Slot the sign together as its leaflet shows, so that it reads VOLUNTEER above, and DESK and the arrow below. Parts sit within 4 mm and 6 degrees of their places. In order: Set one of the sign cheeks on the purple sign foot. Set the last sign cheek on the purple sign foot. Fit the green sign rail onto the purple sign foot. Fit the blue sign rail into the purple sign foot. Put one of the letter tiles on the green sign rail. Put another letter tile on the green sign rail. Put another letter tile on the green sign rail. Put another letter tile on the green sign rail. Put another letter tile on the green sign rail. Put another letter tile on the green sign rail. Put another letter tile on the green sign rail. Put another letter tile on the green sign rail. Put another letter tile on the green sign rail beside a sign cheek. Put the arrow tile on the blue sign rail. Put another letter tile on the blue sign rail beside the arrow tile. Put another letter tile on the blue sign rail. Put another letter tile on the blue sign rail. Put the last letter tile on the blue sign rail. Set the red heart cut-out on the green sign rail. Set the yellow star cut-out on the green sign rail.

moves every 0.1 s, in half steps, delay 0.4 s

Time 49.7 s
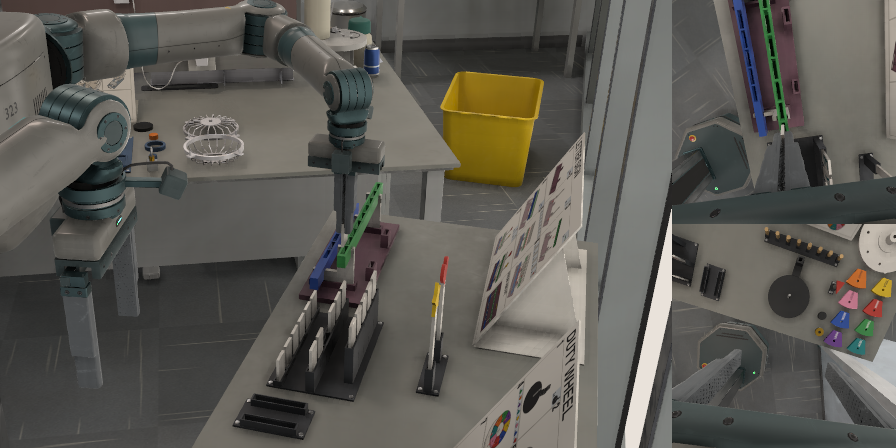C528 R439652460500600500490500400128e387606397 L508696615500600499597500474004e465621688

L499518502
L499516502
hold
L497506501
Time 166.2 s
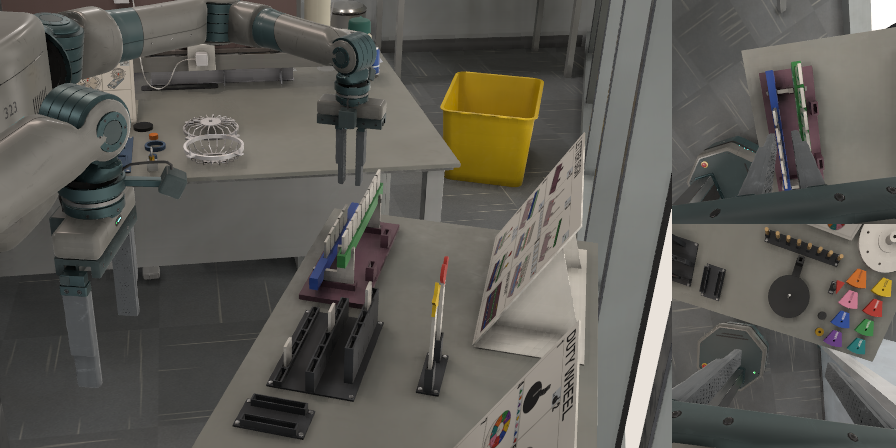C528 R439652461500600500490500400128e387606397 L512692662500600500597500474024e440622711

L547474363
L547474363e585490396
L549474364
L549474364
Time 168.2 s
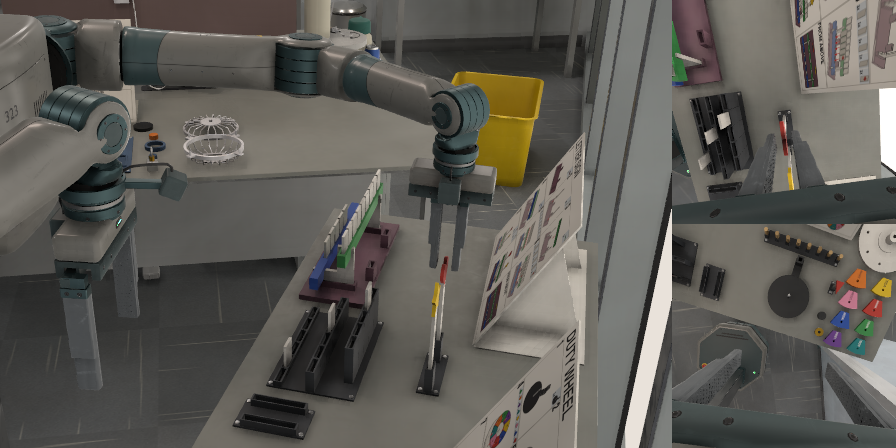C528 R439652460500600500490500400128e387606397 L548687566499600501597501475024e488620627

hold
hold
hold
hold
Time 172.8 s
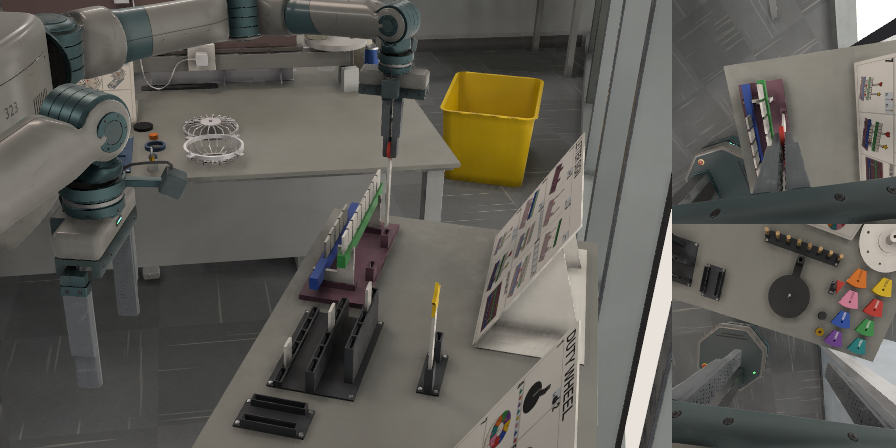C528 R439652461500600500490500400128e387606397 L531678664500600500597500474004e454617700

hold
L498498499
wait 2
L499508497
L499516497
L499522497
L498522499501500498500
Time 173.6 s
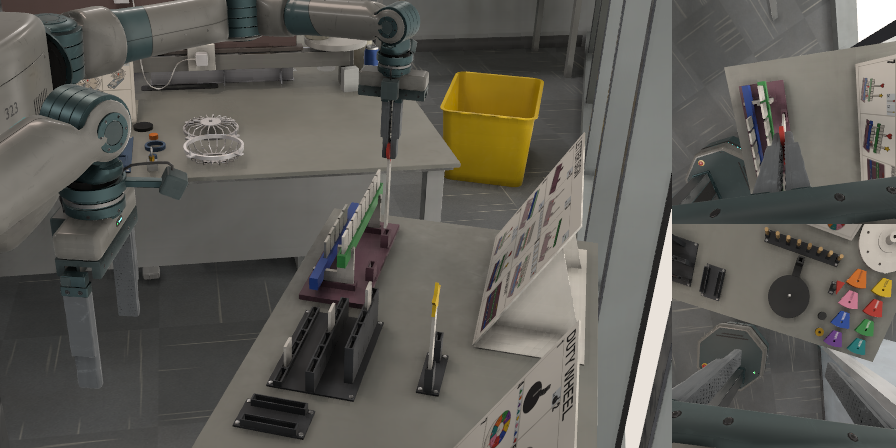C528 R439652461500600500490500400128e387606397 L531679664500600500597500475004e454617700

L498522499
L497526501
L497530501
L497534501
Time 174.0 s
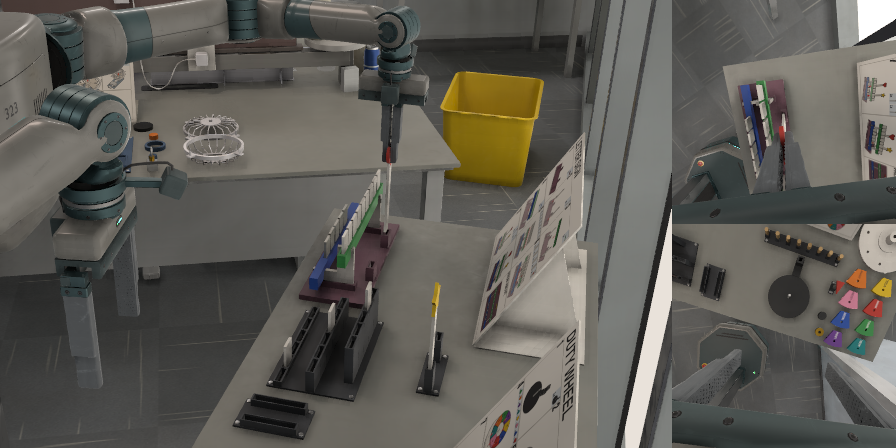C528 R439652461500600500490500400128e387606397 L531681664500600500597501475004e454618700

L498530499
L498524499
hold
hold
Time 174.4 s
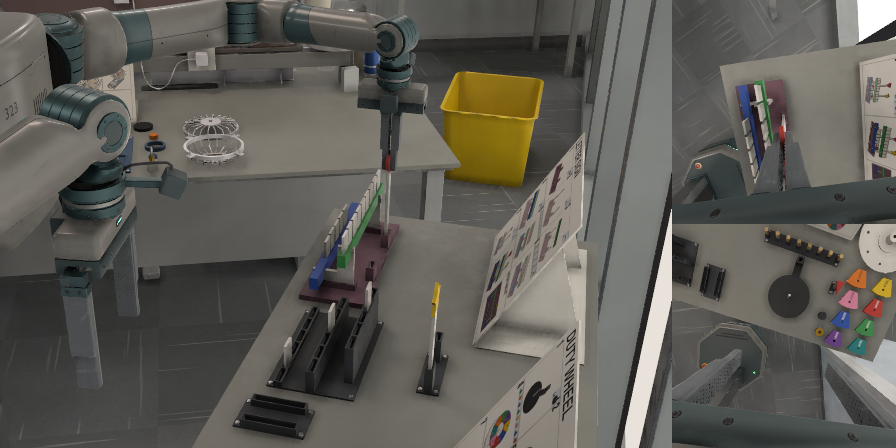C528 R439652461500600500490500400128e387606397 L531686664500600500597500475004e454620700

hold
hold
L497502501500500500510
L497502501500500500505
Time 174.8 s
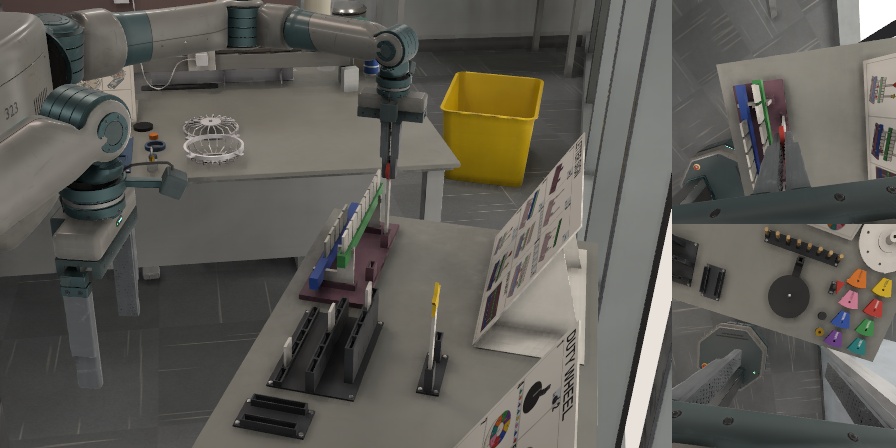C528 R439652461500600500490500400128e387606397 L531690664500600500597500475004e454622700

hold
hold
L498496499500500500515
hold
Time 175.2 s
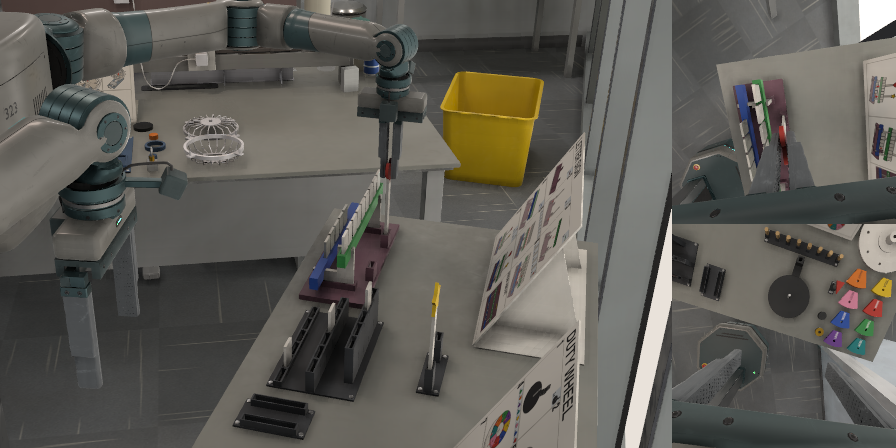C528 R439652460500600500490500400128e387606397 L531690664500600501597500474013e454622700

hold
hold
L497496501
L497480501
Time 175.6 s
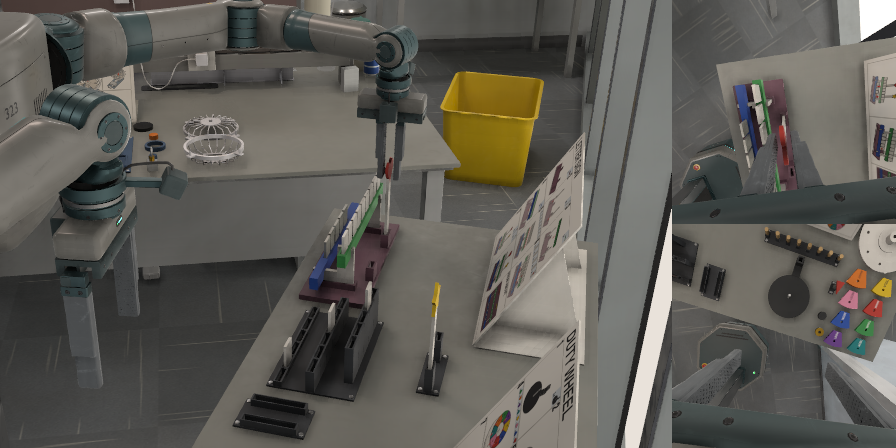C528 R439652461500600500490500400128e387606397 L531690664500600501597500475024e454622700

L498458499
L498422495
L499398482
L502400446e529458474
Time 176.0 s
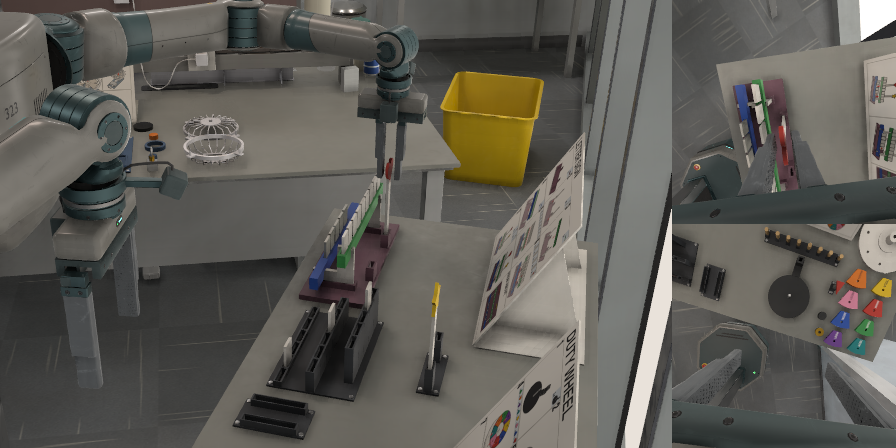C528 R439652461500600500490500400128e387606397 L531690664500600501597500474024e454622700

L506422408
L509456374
L511480360
L512494352
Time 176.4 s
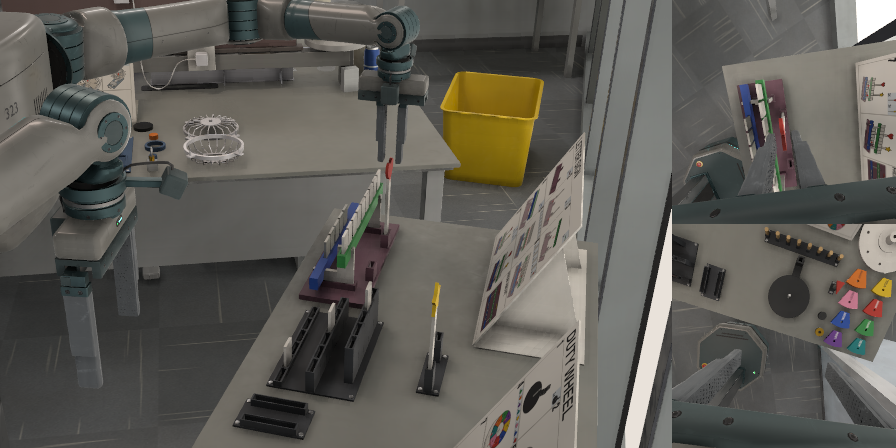C528 R439652461500600500490500400128e387606397 L531678662500600500597500475024e454619700

L511498351e567500416
L511500351e563498410
L509500350498500499500e563498405
L511500351e560498398
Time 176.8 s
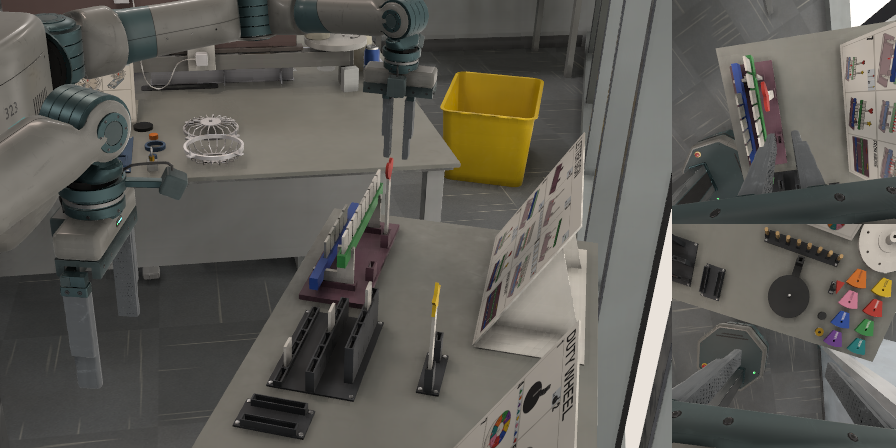C528 R439652460500600500490500400128e387606397 L533671644500600501597500474024e462614692

L511500349e558500392
L511500349e554502386
L511500349e548502379
L511502351e546502374
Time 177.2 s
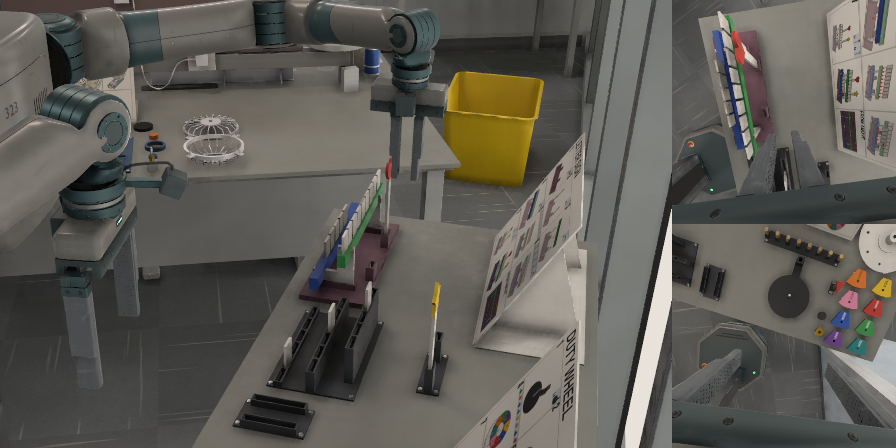C528 R439652460500600500490500400128e387606397 L535671620500600501597500475024e472614679

L511500351e538498372
L511500351e535498364
L511500351e529498359
L512500354e522498354
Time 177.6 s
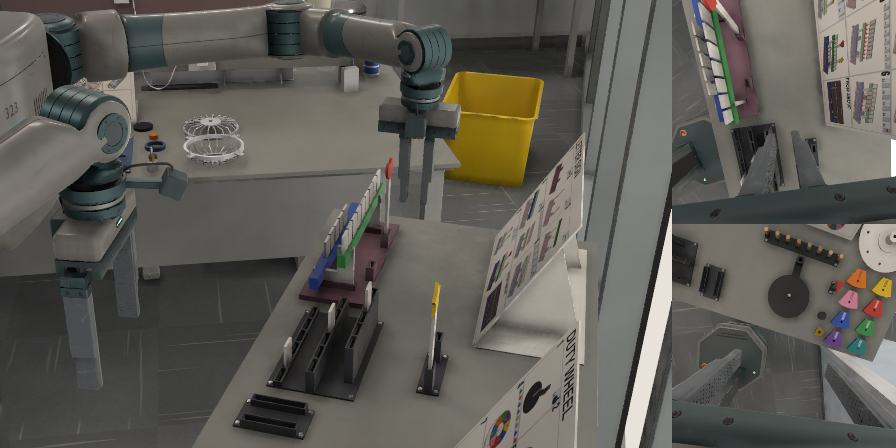C528 R439652460500600500490500400128e387606397 L538672596500600501597500475024e481614662

Re504496502 L511504355e512498352
Re506506501 L510518362e505504353
L509536374
L506566408
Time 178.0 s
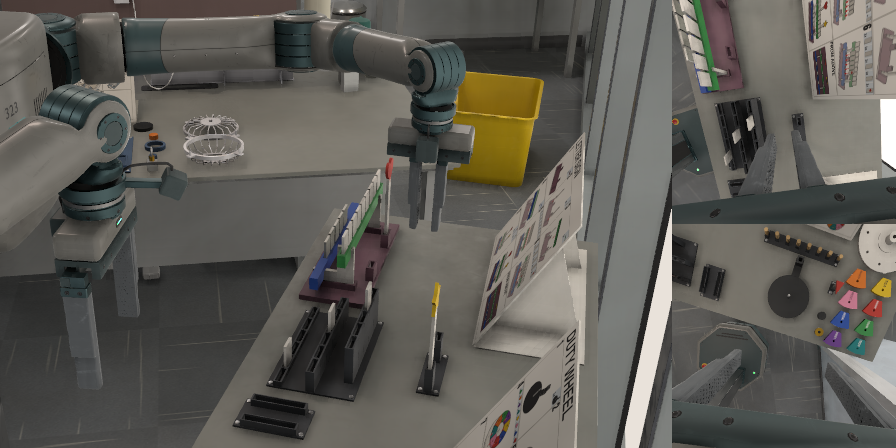C528 R439652460500600500490500400128e386605397 L540672572500600500597500474024e487614641

L503588444
L499590478
L498576495
L497548501
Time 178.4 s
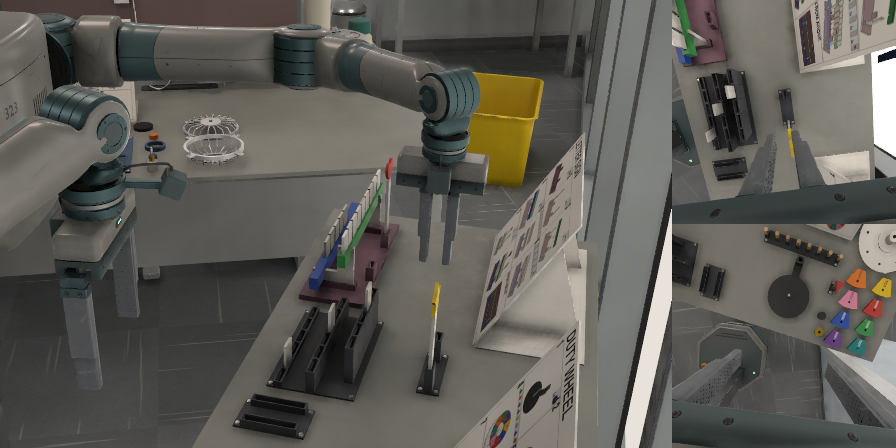C528 R439652460500600500490500400128e387606397 L542676550499600501597501475024e488614619

hold
hold
hold
hold
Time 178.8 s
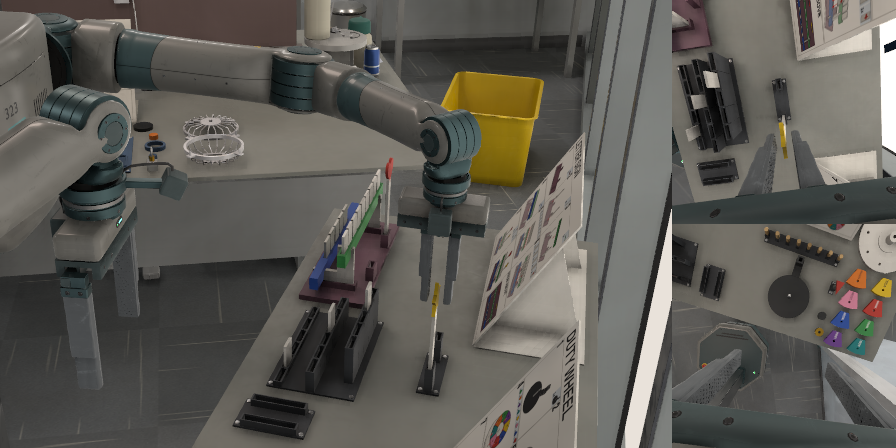C528 R439652460500600500490500400128e387606397 L543689545500600500597500475024e488621611

hold
hold
L498498504
L498498505
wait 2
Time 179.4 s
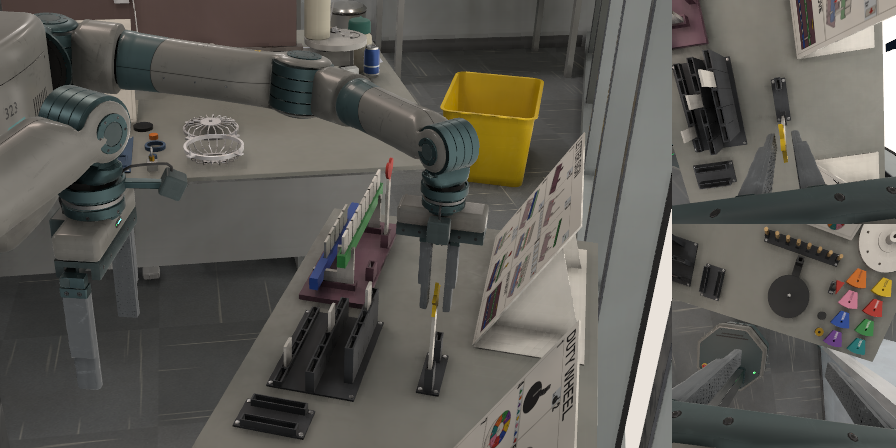C528 R439652460500600500490500400128e387606397 L543691545500600500597500474024e487623611

hold
hold
L498498504500502500476
hold
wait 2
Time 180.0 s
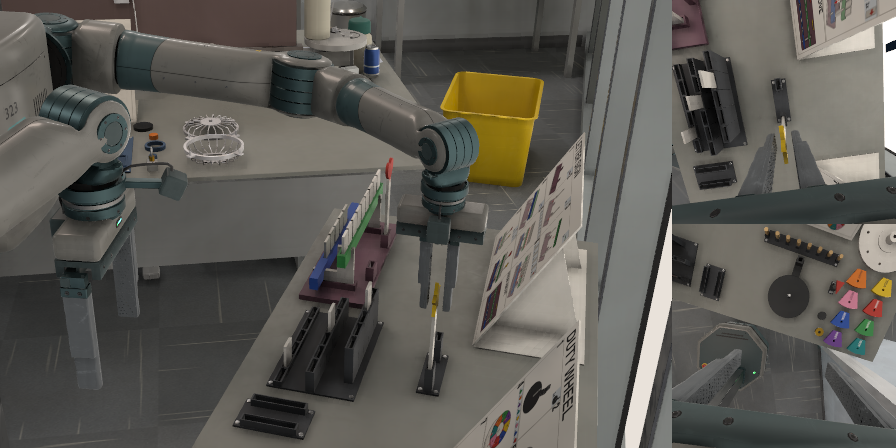C528 R439652460500600500490500400128e387606397 L543691546500600500597500474024e487623611

L497488501
L497474501
L497444501
Re502498501 L497408501e502446495
L498378505e502430496
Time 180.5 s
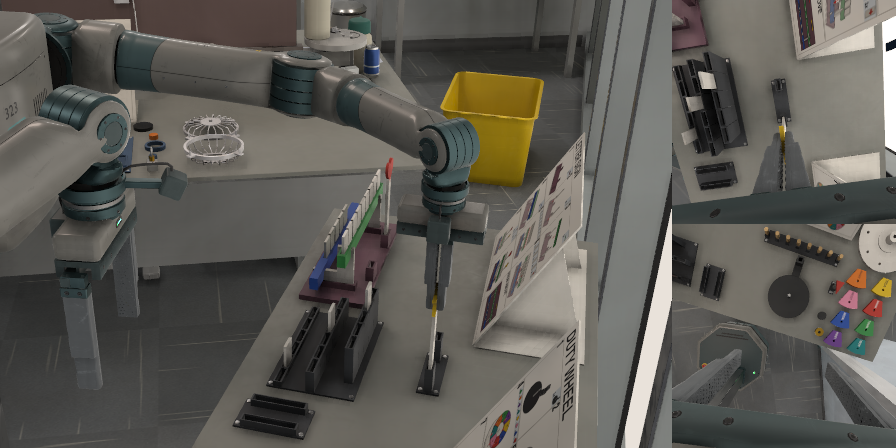C528 R439652460500600500490500400128e387606397 L543691546500600500596500474004e487623611

Re504502502 L498358510e501416494
L491370533
L481404571
L473448608
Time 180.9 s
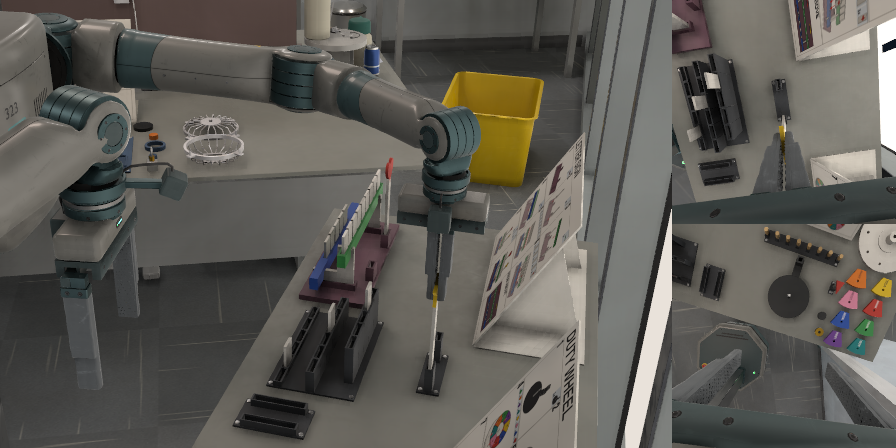C528 R439652460500600500490500400128e387606397 L542685546500600500596500474004e488620612

L467486635
L464510646e490516647
L461522649
L459526648
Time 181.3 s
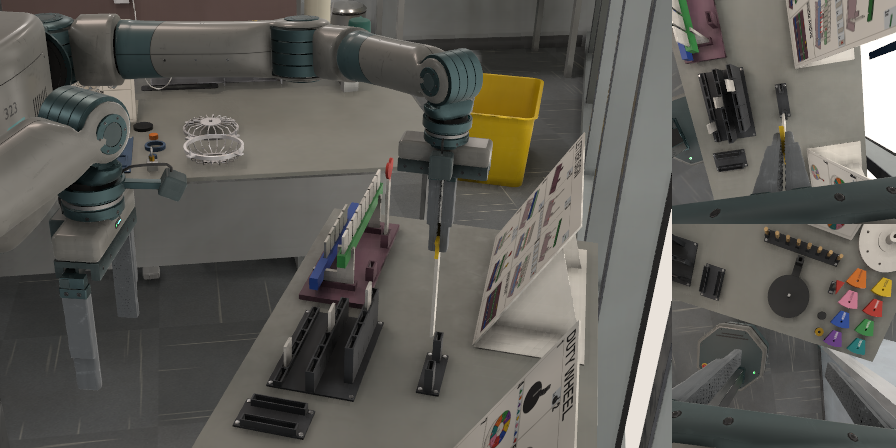C528 R439652460500600500490500400128e387606397 L542665549501600500596499474004e488608616

L459528648
L461528649
L463528650e451522632
L463528650e447518625
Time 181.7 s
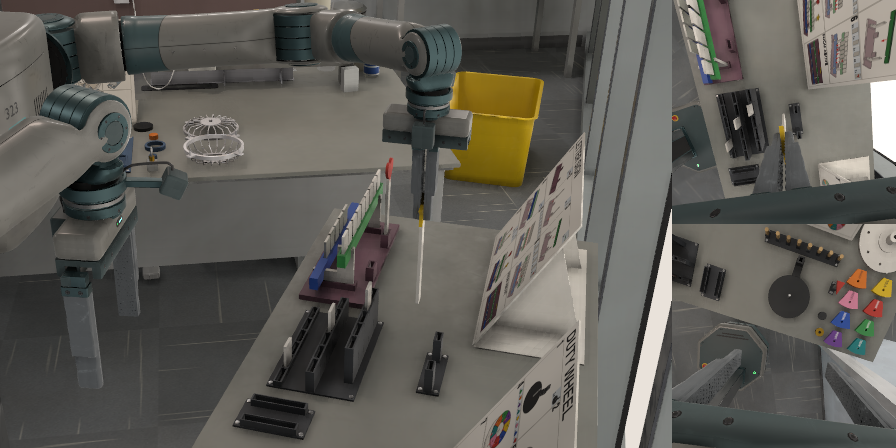C528 R439652461500600500490500400128e387606397 L537664571501600500596499474004e487609639

L463526648e442512619
L463526648
L462526647
L467530630
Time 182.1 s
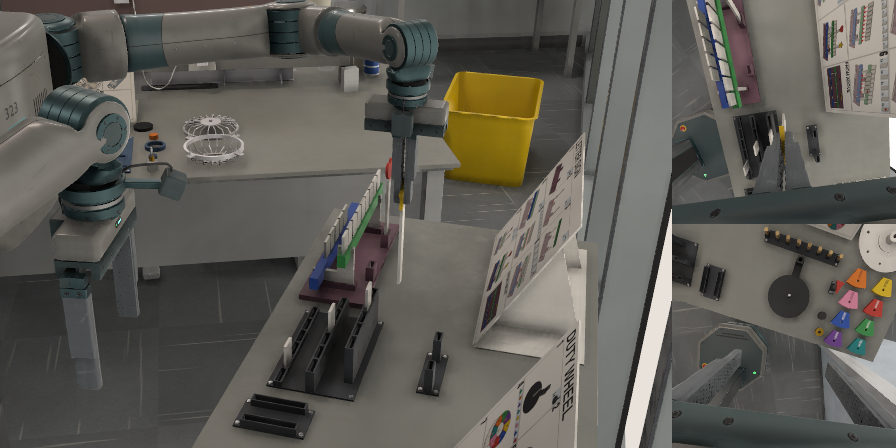C528 R439652460500600501490501400128e387606397 L531668593501600500596499474004e481613662

L474534600
L483532562
L490522533502498501500
hold
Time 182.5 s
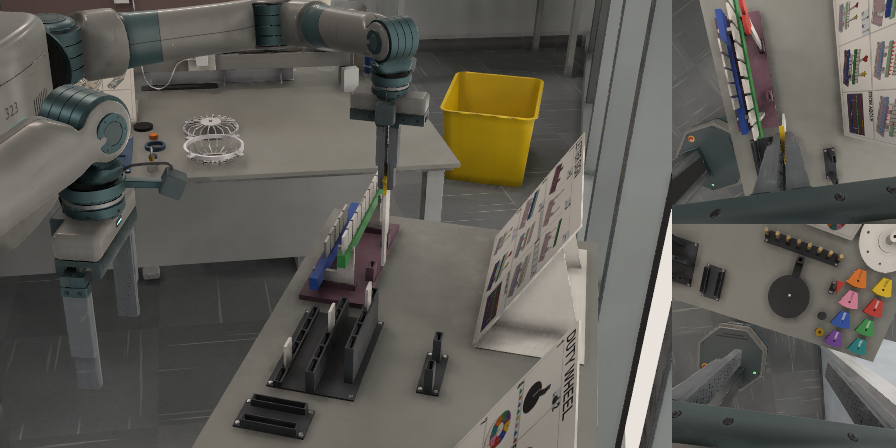C528 R439652460500600500490500400128e387606397 L526673617501600500596499474004e470616681

hold
hold
hold
L497508501
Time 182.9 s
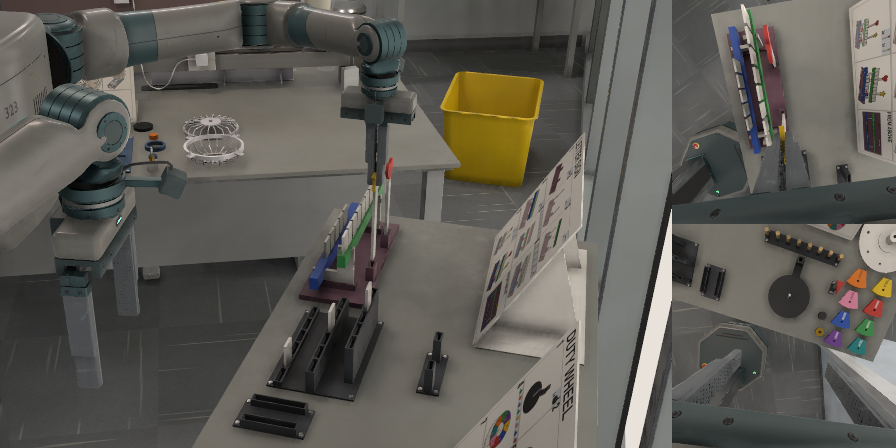C528 R439652461500600500490500400128e387606397 L522678630500600500596500474004e463618691

L497516503
L497522503
L499522502
L497524501
L497528501
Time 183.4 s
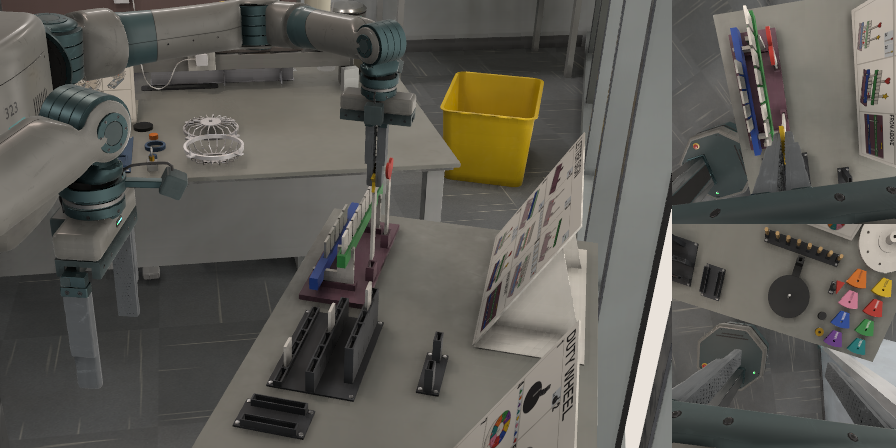C528 R439652460500600500490500400128e387606397 L522679630500600501597500474004e463619691

L497532501
L499534502
L499530502
L497524501
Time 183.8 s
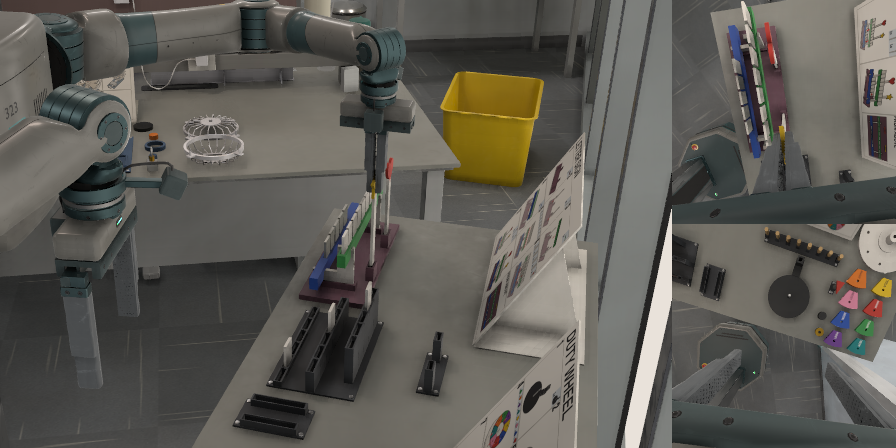C528 R439652460500600500490500400128e387606397 L522682630500600501597500475004e463620691

hold
L497506501
hold
hold
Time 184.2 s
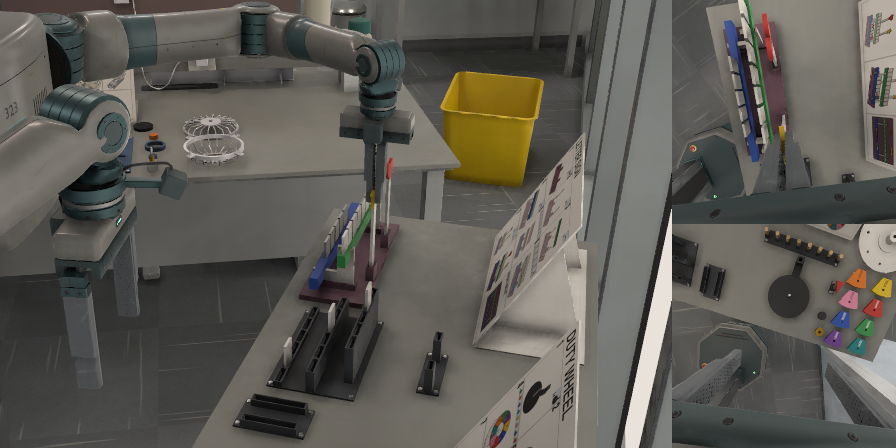C528 R439652460500600500490500400128e387606397 L522688630500600501597500474004e463623691

hold
hold
hold
L498500499
hold
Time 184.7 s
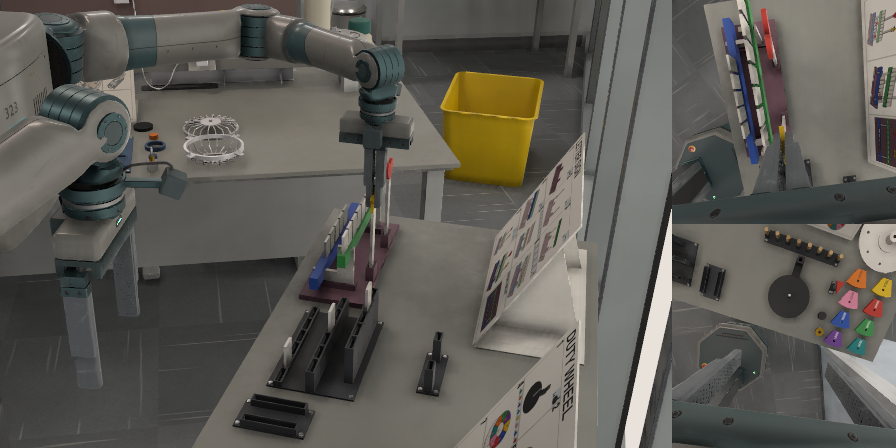C528 R439652460500600500490500400128e387606397 L522689630500600501597500475004e462624691

hold
L500500500498500499510
L499500502498500499504
L499500502498500499496
hold
L497498501500500500515
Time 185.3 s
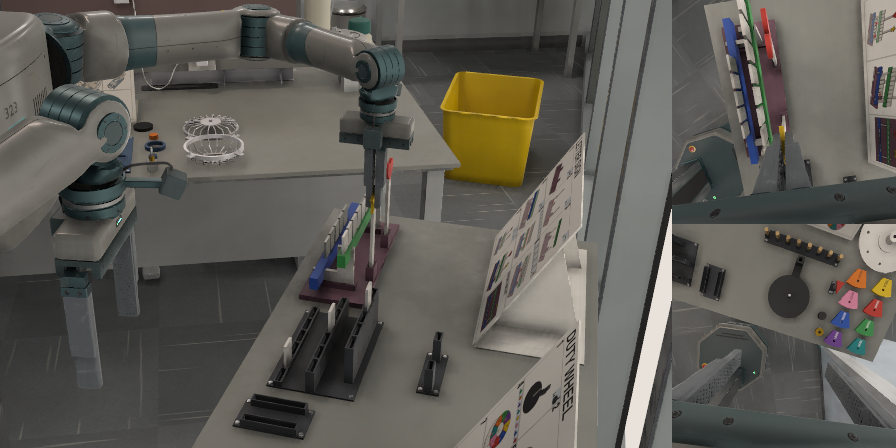C528 R439652460500600500490500400128e387606397 L522689630500600501597500474005e463624691

hold
hold
hold
L498490499
